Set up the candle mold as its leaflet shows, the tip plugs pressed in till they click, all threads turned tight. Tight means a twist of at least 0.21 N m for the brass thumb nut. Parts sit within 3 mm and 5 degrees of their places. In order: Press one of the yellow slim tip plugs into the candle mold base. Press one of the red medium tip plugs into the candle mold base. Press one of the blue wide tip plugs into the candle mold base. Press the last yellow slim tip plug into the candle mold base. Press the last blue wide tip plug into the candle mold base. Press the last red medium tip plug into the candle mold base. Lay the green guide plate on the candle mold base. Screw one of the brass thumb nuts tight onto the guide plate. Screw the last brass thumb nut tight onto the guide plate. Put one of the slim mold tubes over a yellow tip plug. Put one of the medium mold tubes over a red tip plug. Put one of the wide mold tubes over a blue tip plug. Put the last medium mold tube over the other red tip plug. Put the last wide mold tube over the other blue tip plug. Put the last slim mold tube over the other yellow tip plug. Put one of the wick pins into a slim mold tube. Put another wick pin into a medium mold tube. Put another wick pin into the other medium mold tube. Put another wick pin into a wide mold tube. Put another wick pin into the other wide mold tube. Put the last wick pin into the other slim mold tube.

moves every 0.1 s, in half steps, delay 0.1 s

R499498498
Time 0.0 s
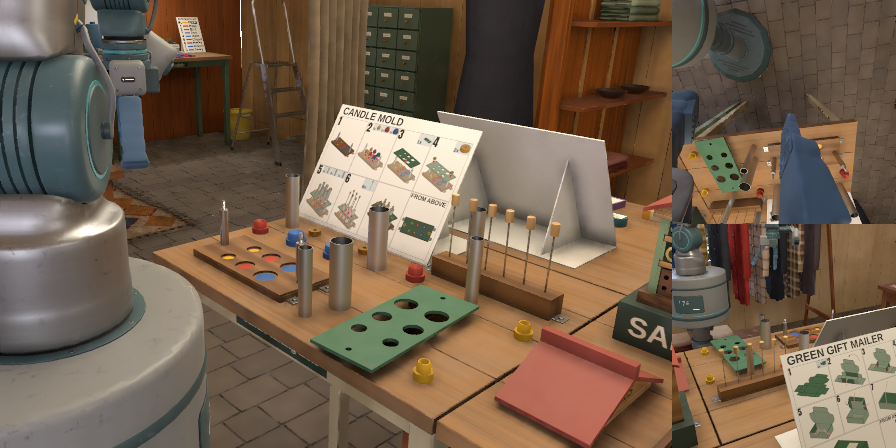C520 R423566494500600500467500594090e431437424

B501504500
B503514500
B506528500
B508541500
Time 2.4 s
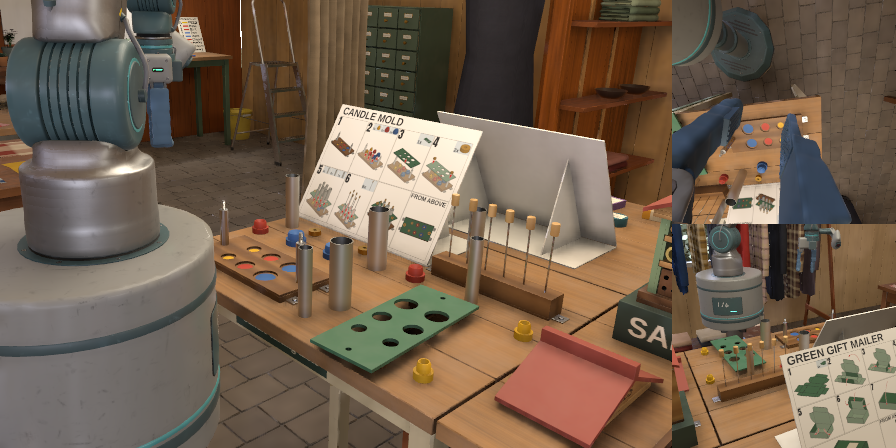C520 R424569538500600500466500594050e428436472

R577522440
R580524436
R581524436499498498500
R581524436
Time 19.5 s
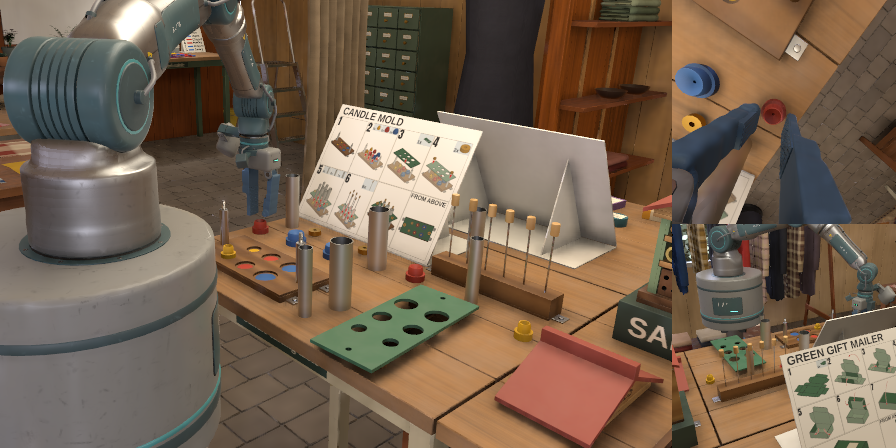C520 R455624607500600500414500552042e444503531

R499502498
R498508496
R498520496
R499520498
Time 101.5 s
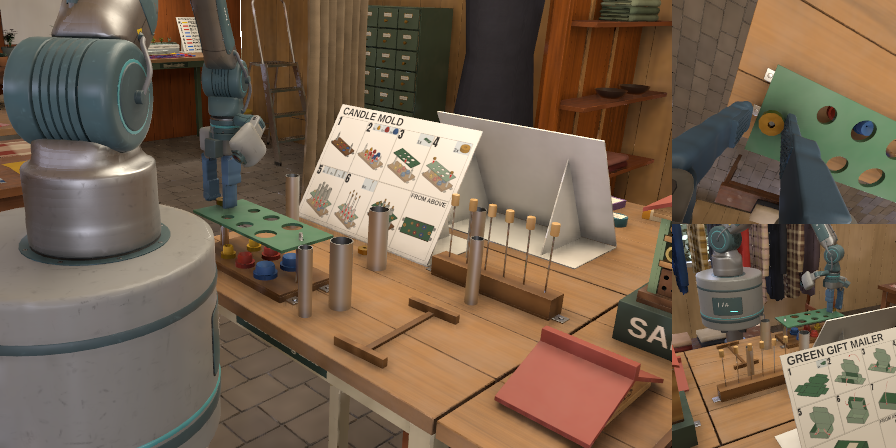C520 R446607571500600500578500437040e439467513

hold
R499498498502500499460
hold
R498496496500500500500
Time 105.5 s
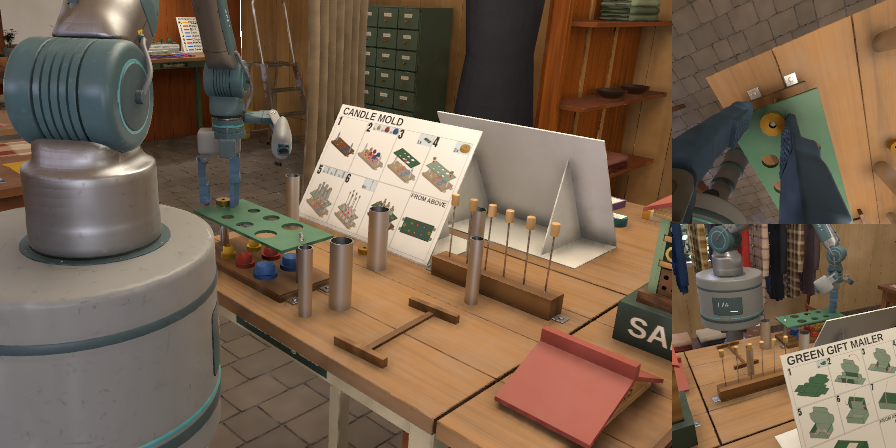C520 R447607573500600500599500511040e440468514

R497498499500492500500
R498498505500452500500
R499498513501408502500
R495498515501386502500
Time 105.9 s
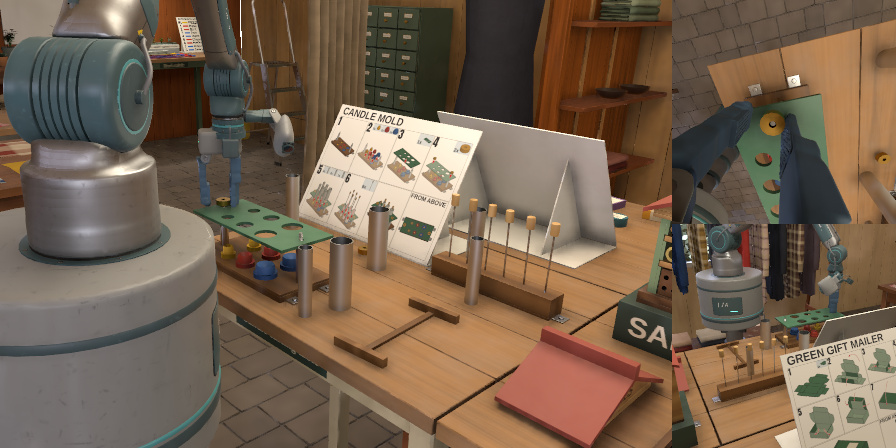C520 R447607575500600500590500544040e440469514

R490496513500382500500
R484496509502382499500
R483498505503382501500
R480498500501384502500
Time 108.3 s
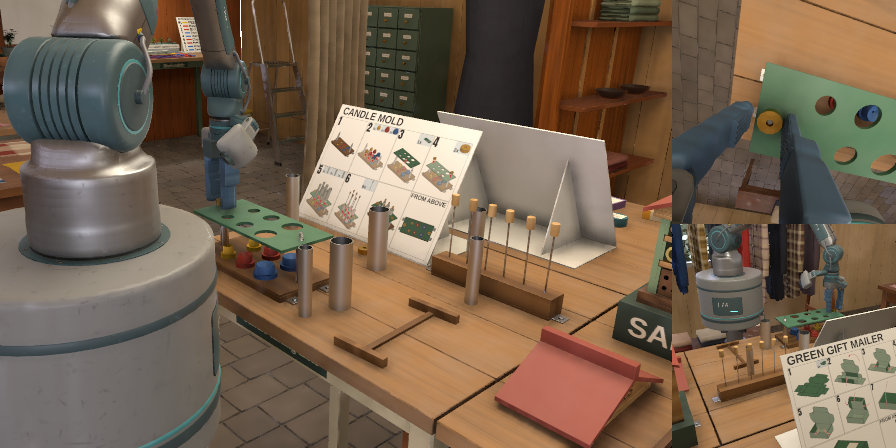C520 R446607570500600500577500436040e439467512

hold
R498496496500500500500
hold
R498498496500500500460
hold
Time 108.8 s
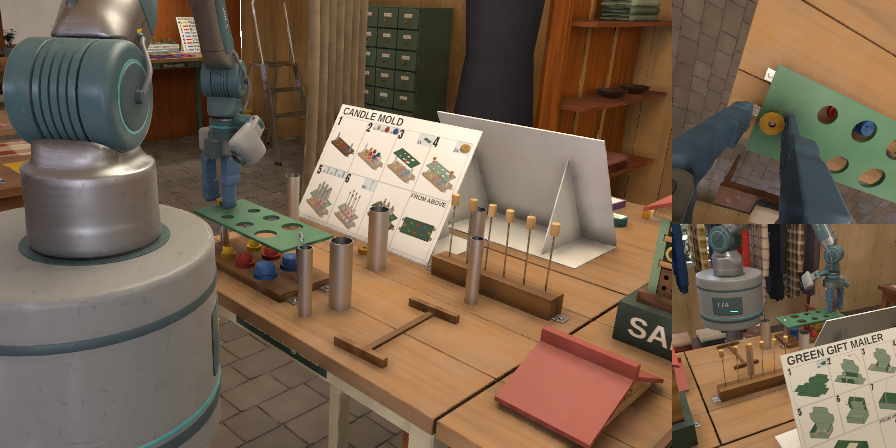C520 R446607570500600500578500437040e439467513

hold
hold
hold
hold
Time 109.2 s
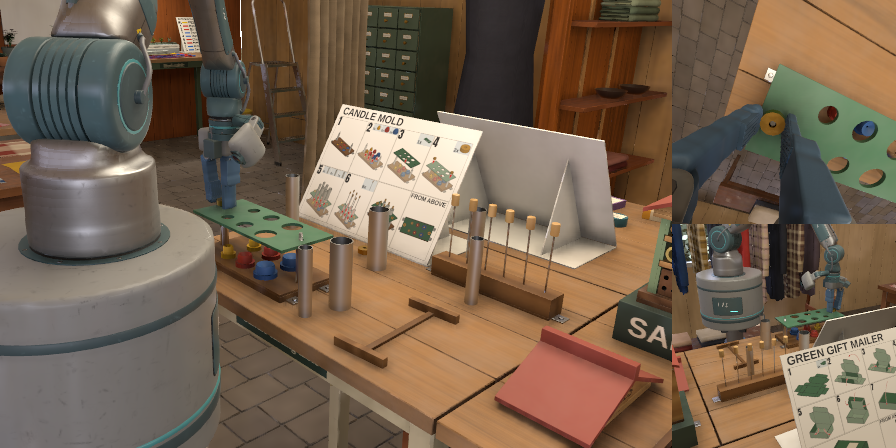C520 R446607570500600500578499437028e439467513

R500496496502508499500
R495496493502548499500
R490496491500590500500
R488496492501608502500
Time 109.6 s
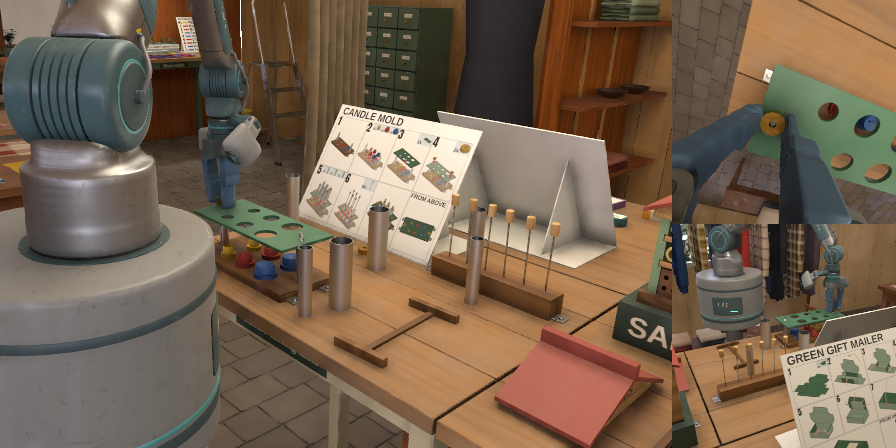C520 R445607570501600500552499415028e438467512

R486496493501612502500
R485496495500614500500
R486496497500614500500
R487496499502612499500
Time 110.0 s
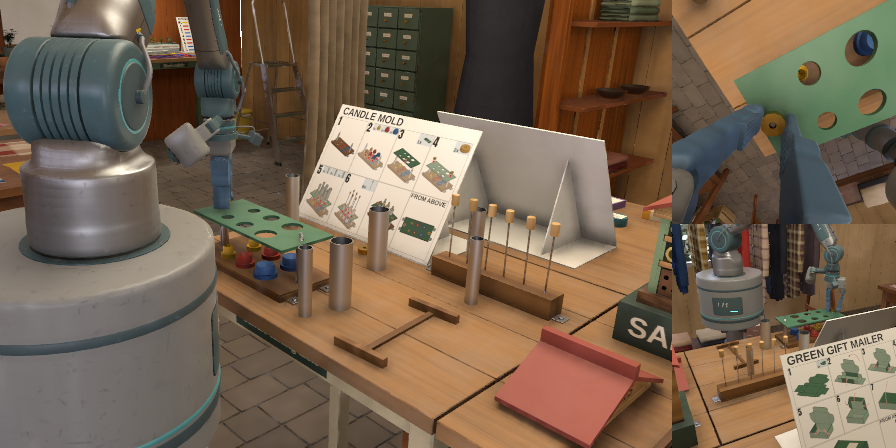C520 R443607570501600499481499402027e437467513

R487496501502612499500
R489496505502614499500
R492496506502614499500
R494496507502614499500
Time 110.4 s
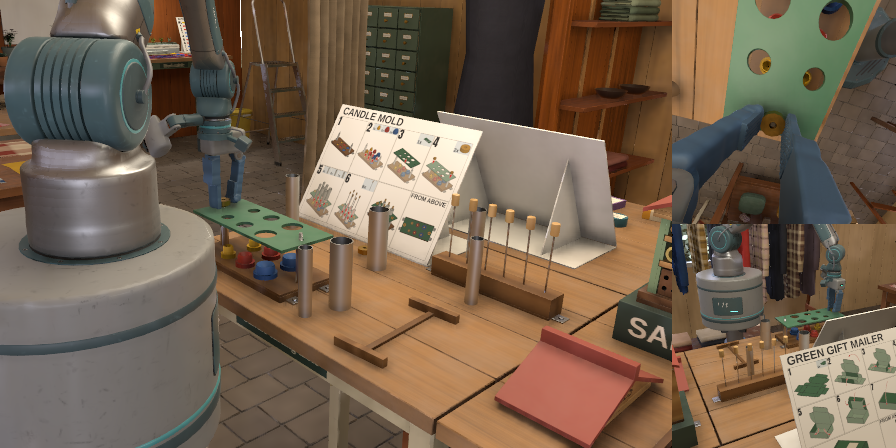C520 R440607571500600499414500449027e436467513

R496496506502614499500
R499496507501614497500
R500496506501614497500
R502496506501614497500
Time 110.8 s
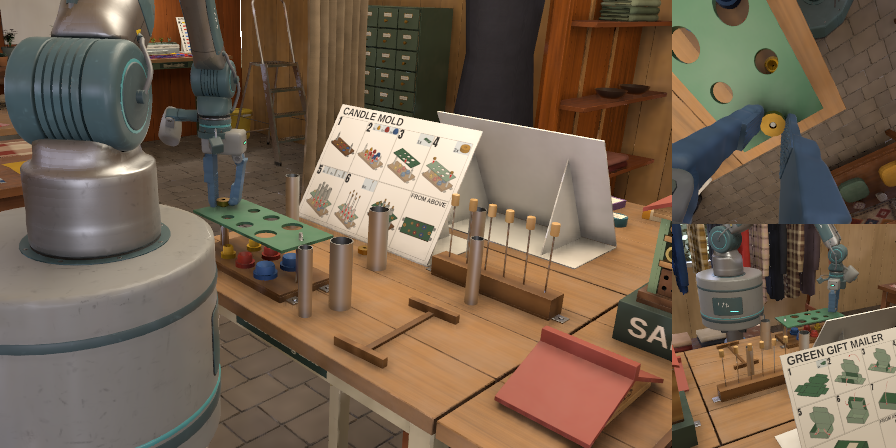C520 R440607574499600500405499530027e436469514

R506496504501614497500
R508496503499614498500
R509496501499614498500
R510496498499612498500
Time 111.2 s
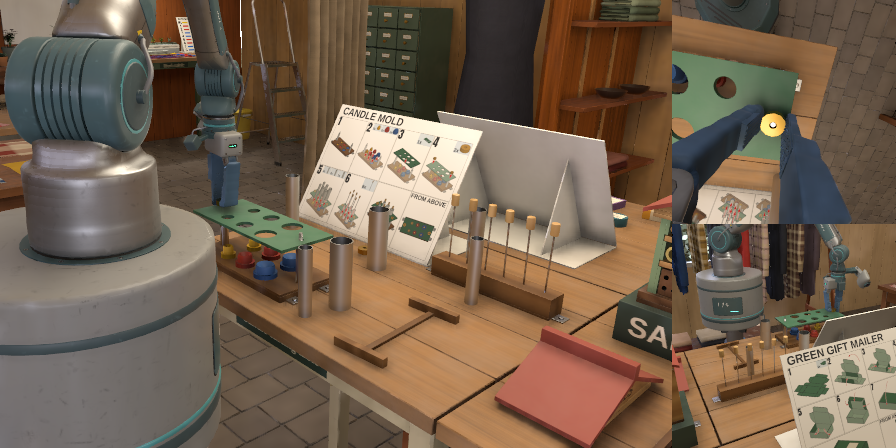C520 R442607576499600501459499591027e437469515

R509496496499612498500
R510496494497614499500
R509496490497614499500
R508496488497614499500
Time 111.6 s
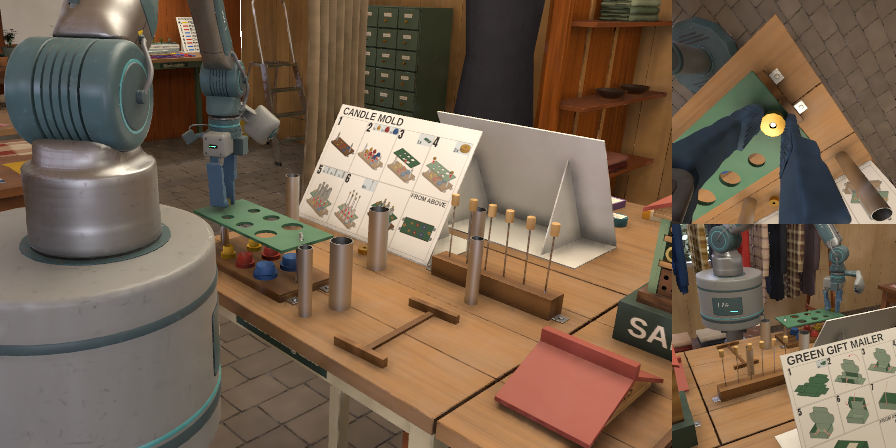C520 R445607576499600501541499591027e439469514

R505496487497614499500
R505496485497612499500
R502496484497604499500
R500496489498566501500
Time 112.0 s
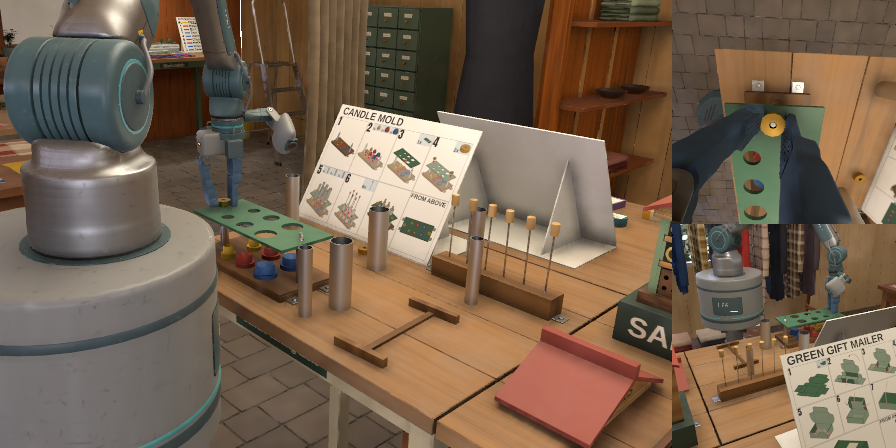C520 R447607574500600501595499530027e439468514

R498496494498524501500
R498496496
hold
R498496496498500501513
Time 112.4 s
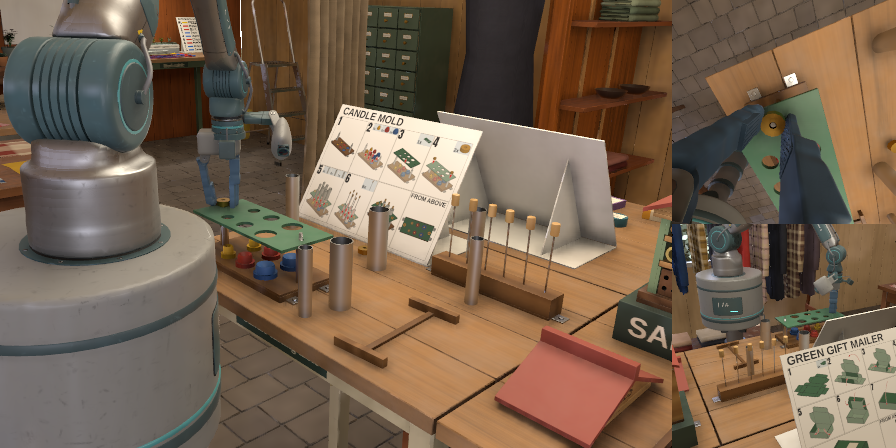C520 R447607573500600500599500511027e439468514

hold
hold
R498496496500500500500
hold
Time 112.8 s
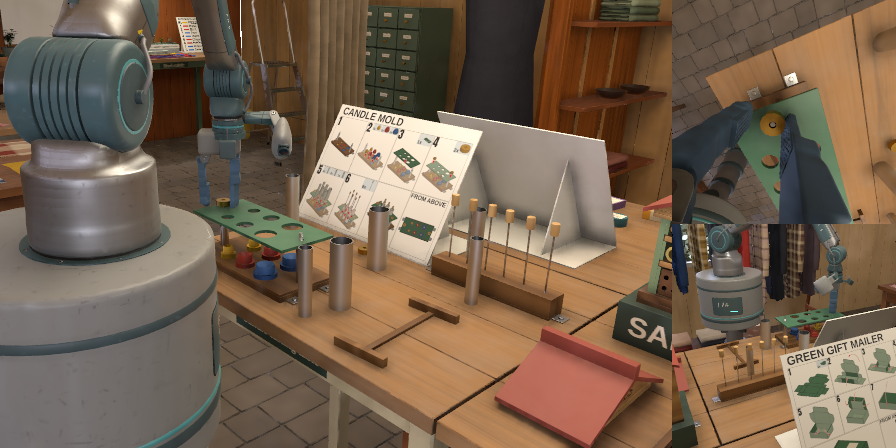C520 R447607573500600500599500511040e440468514

hold
R497498499500492500500
R500498504500454500500
R501498513500414500500
R497498514501394502500
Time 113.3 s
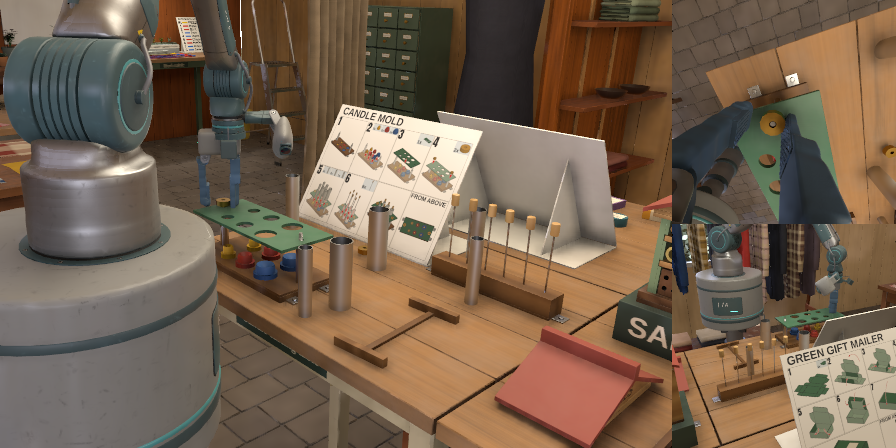C520 R447607574500600500594500533040e440469514

R492496512501392502500
R486496508500392500500
R483496505502392499500
R481498501503392501500
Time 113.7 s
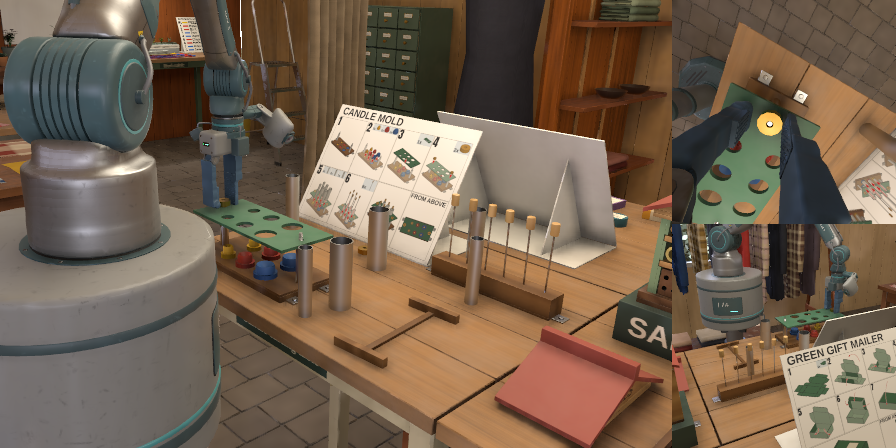C520 R445607577500600499541500591040e438470515

R482498499501392502500
R483498496501392502500
R484496494501392502500
R485496489500392500500
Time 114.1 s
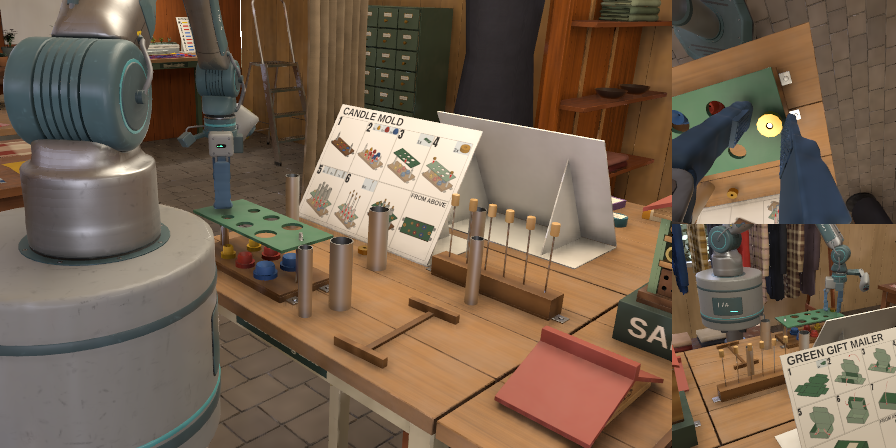C520 R441608577500600500461500592040e436470515

R486496486500392500500
R489498483501392502500
R492498482501392502500
R497496482500392500500
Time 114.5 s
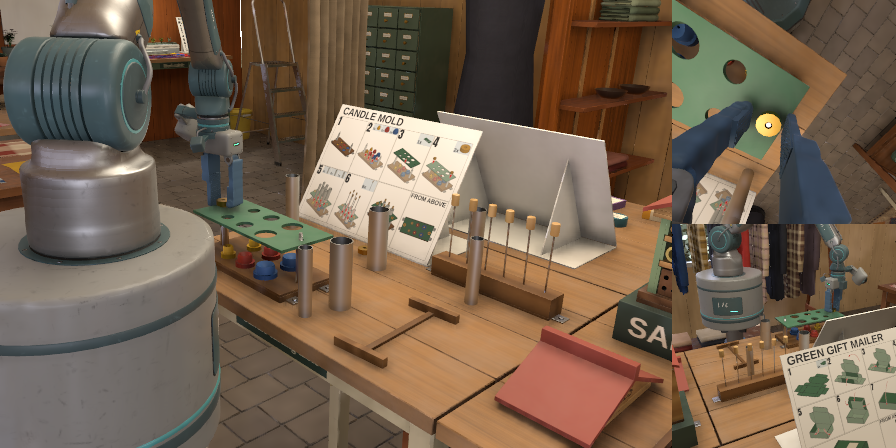C520 R439608574500600500406500535040e435468514

R499496481498392501500
R501498482498392501500
R505498481498392501500
R508498482500392500500
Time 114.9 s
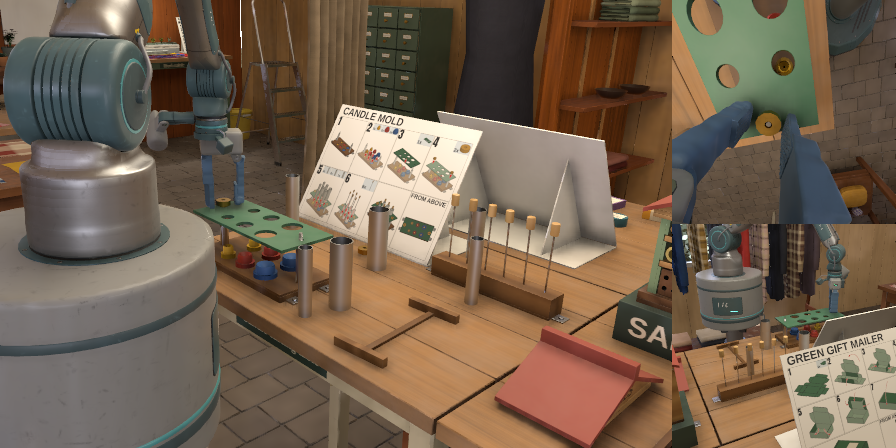C520 R439607571500600500410500456040e435467513

R512496486501392502500
R512496488498392501500
R514496492500394500500
R512498497500412500500
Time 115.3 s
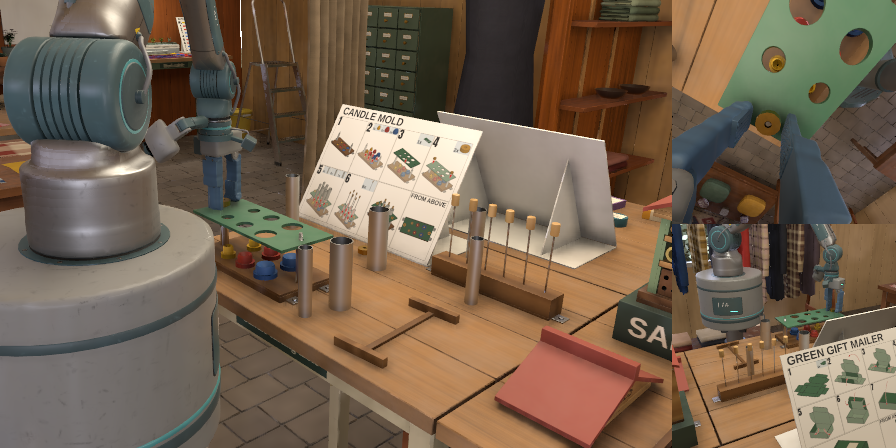C520 R442607568500600500470500405040e437466512

R510498502500434500500
R503498503499464498500
R499496498499488498500
R498496496
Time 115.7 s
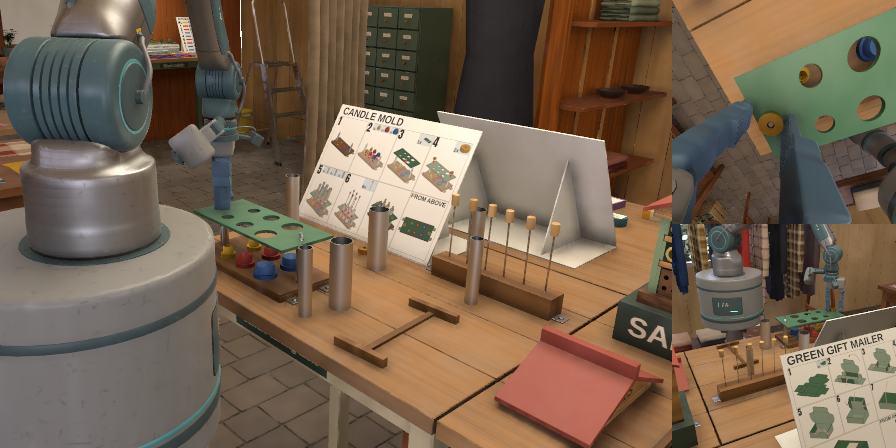C520 R444607569500600500511500401040e438466512

hold
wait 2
R499498498500500500460
hold
hold
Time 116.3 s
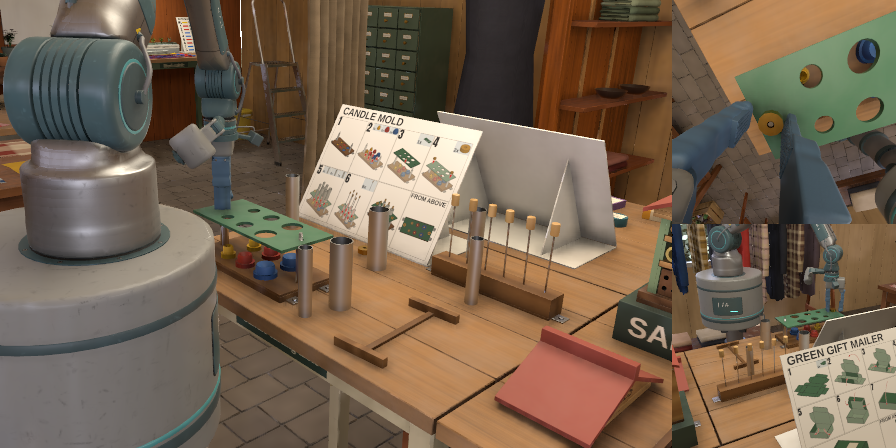C520 R444607569500600500511500401040e438466512

hold
hold
hold
R495498493500524500500
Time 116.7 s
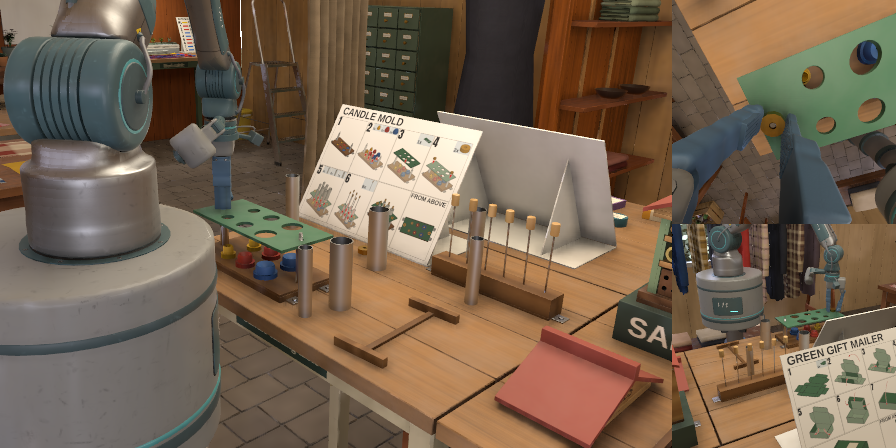C520 R444607570500600500511500401027e438466512

R490498496500568500500
R487498499502598499500
R486498502502608499500
R486498504502608499500
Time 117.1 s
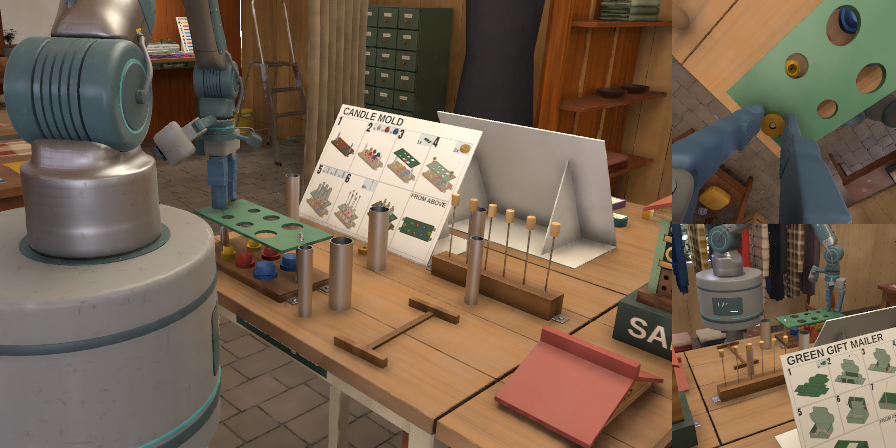C520 R442607570501600500459500409027e437467513

R490498506502608499500
R490498508502608499500
R493498509502610499500
R496498510502608499500
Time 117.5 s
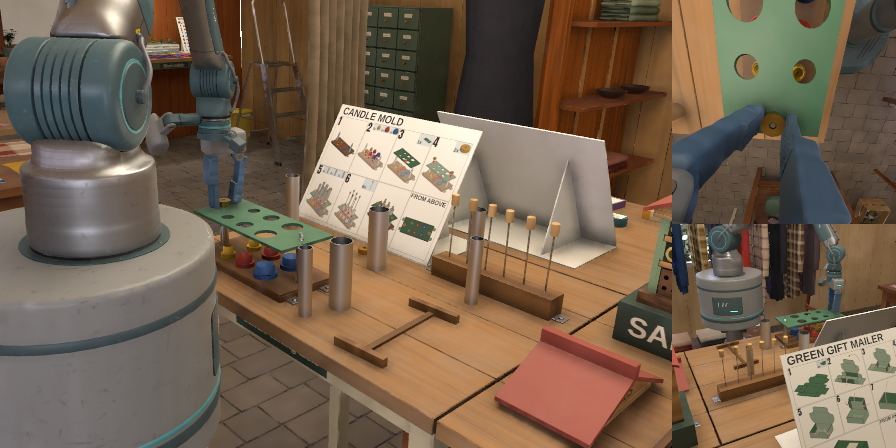C520 R440607572500600499406500467027e436468514

R498498510502608499500
R502498510501608497500
R504498509501608497500
R506498508501606497500
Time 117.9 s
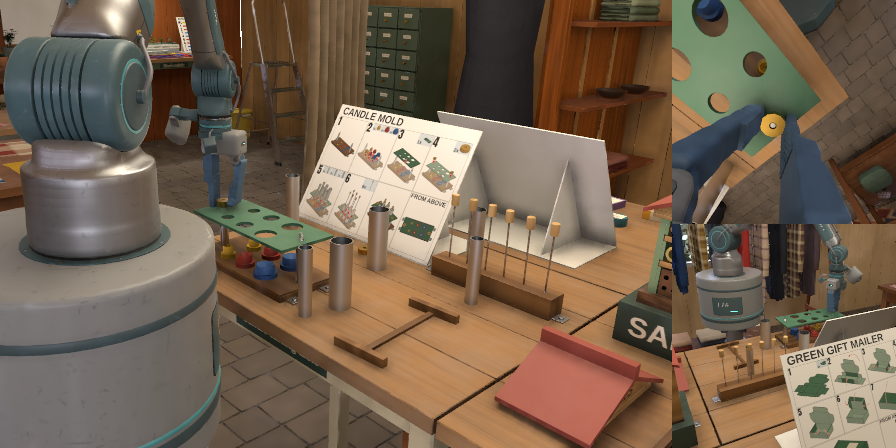C520 R440607575499600500416499555027e436469515

R507498506501606497500
R510498504500608496500
R512498502498608496500
R511498500499608498500
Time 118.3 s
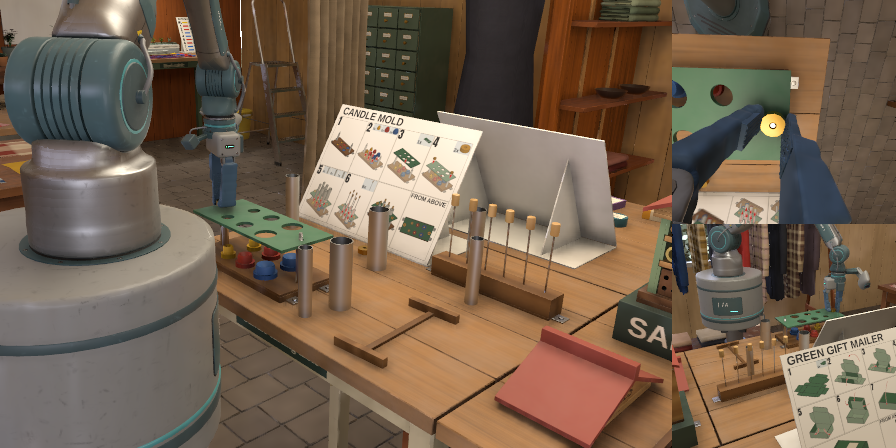C520 R442607576499600500472499596027e437470515

R512498497499608498500
R509498496499584498500
R503498497499542498500
hold
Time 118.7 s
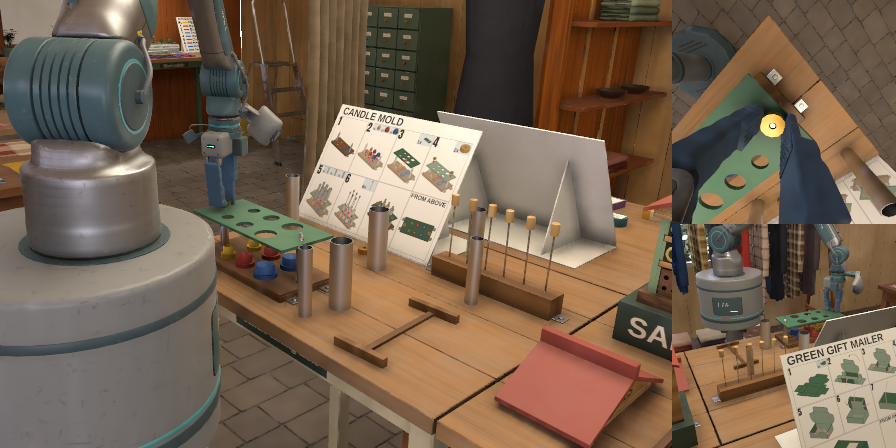C520 R445607576500600501536499593028e438470515

R498498496
R498498496498504501500
hold
hold
R498498496500504500514
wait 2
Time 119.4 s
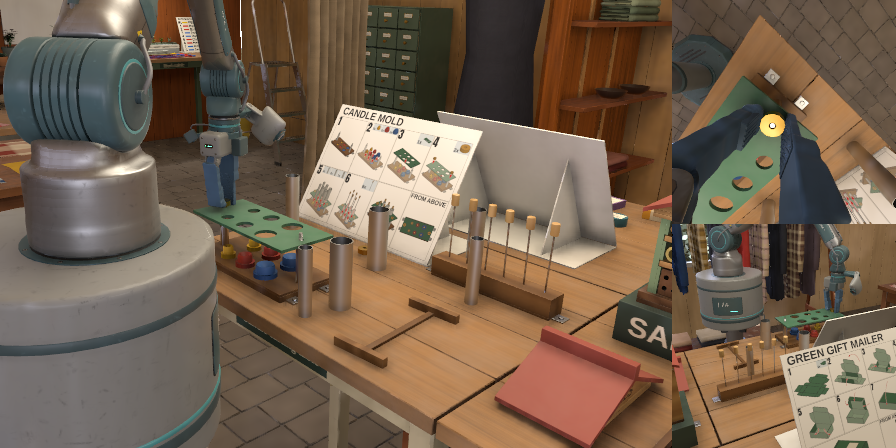C520 R445607576500600501538499593027e438470515

hold
R498498496
hold
R498490496
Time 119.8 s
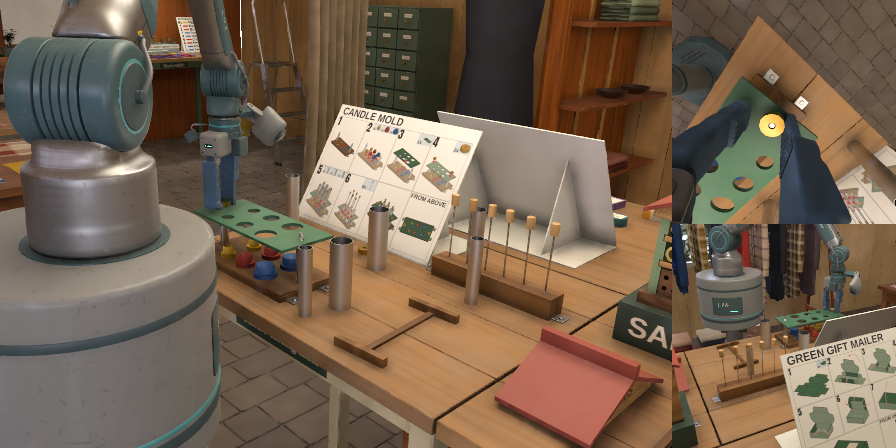C520 R445608576500600500539500592042e438470515

R499476498
R504462498500498500500
R508450499500494500500
R523454499500484500500
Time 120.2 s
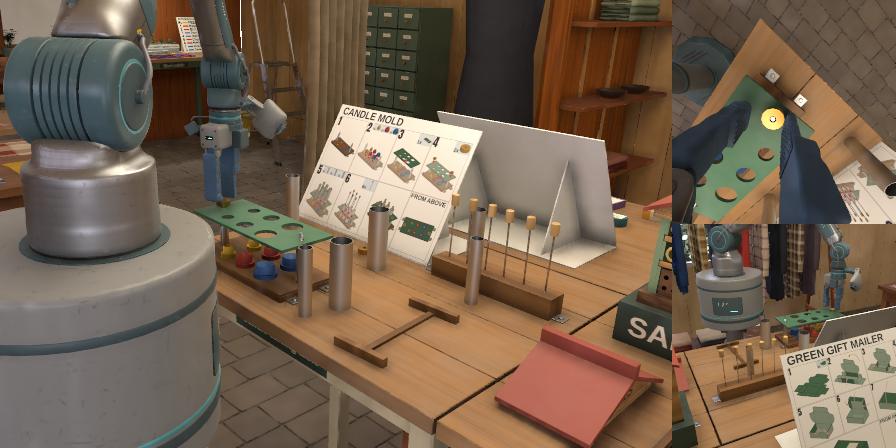C520 R446601576500600500537500593042e439466512

R548468502500472500500
R574486501500458500500
R594500502500446500500
R602508501500440500500
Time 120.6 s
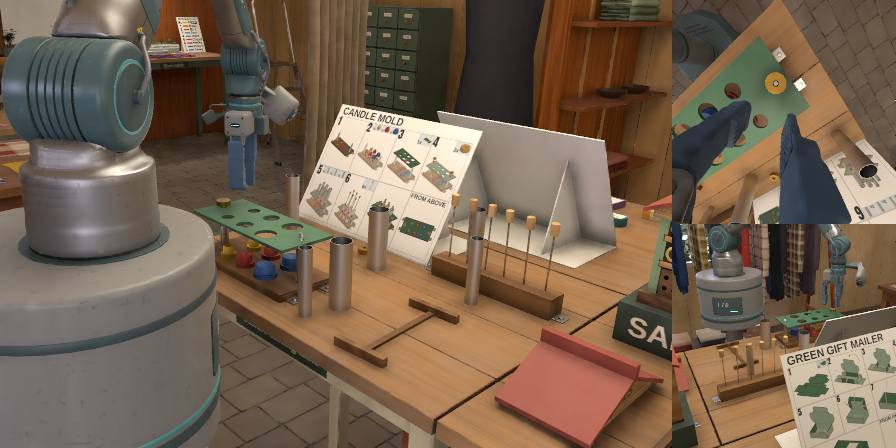C520 R460597577500600500508500600042e446466511

R607514501500438500500
R608520500500436500500
R608524500502436499500
R607528501502438499500
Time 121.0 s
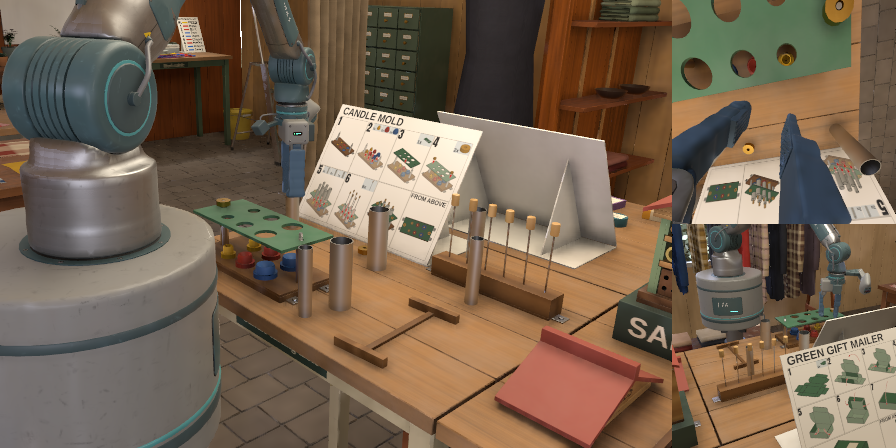C520 R484602578499600500462500592042e460473512

R605532502502438499500
R600540501502440499500
R596550501502442499500
R581556501501452497500
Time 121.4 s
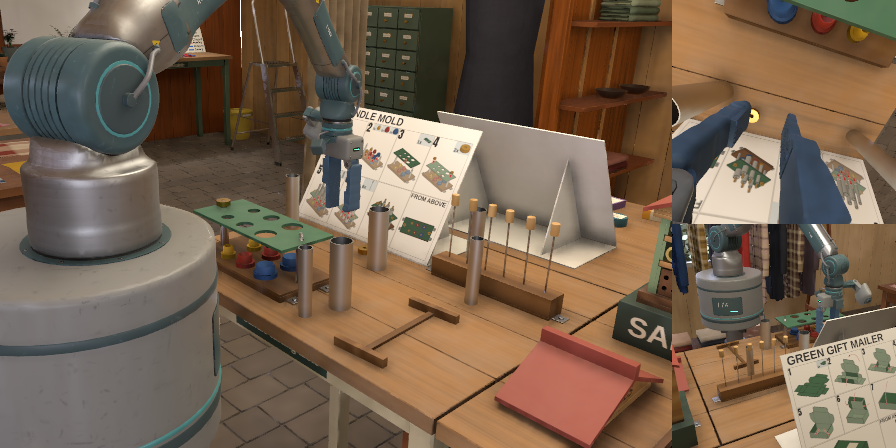C520 R506611579499600500425500566042e473486514

R558560500501466497500
R534552499502480499500
R514540498502490499500
R504522498
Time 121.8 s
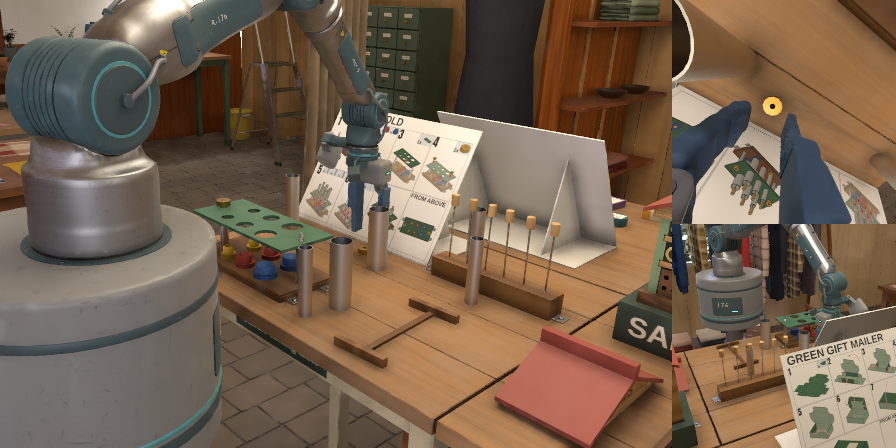C520 R515623579499600500414499552042e479497516

hold
hold
hold
R498506496
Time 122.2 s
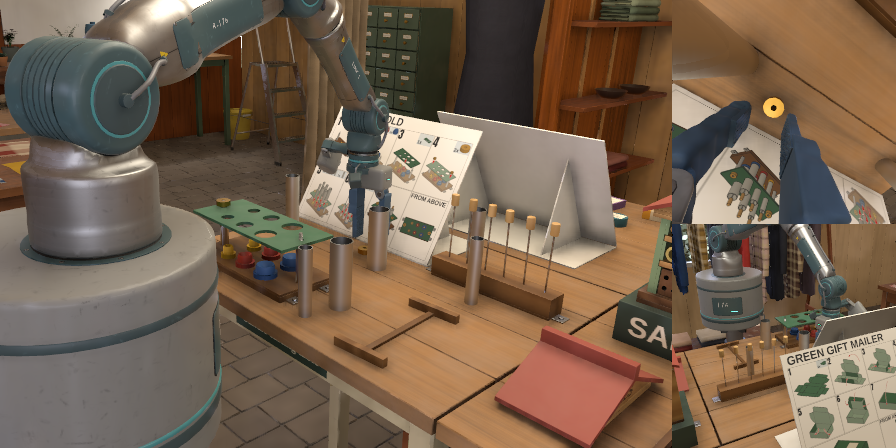C520 R515624580500600500414500552042e479498516

R500516496
R501524497
R501526497
R500524496
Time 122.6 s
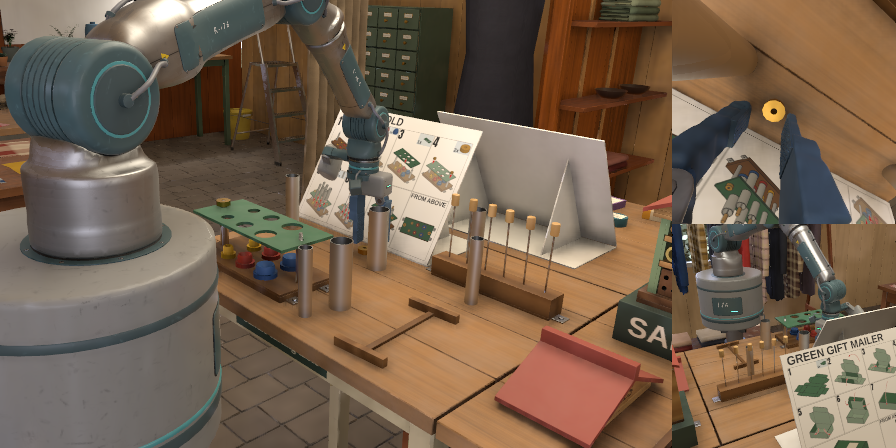C520 R516630579500600500414500552042e480502517

R500518496
R501508497
R501502497
hold
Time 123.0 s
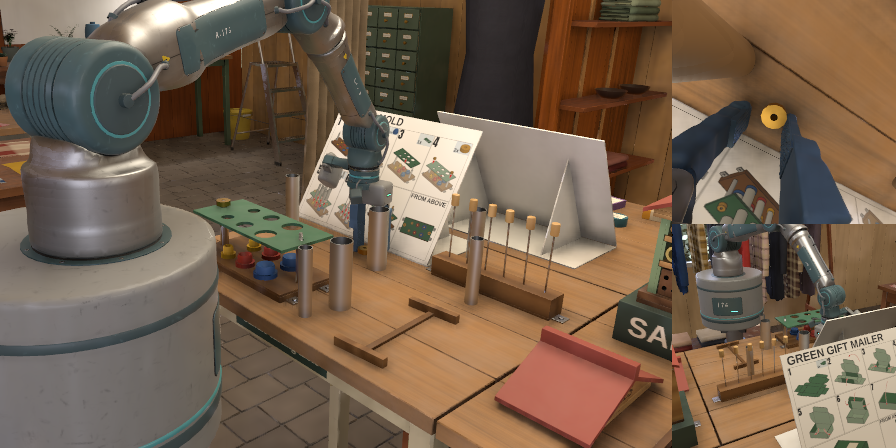C520 R516632579500600500414500552042e480504518

hold
hold
R498498496500500500460
R498496496500500500460
R499496498500500500461
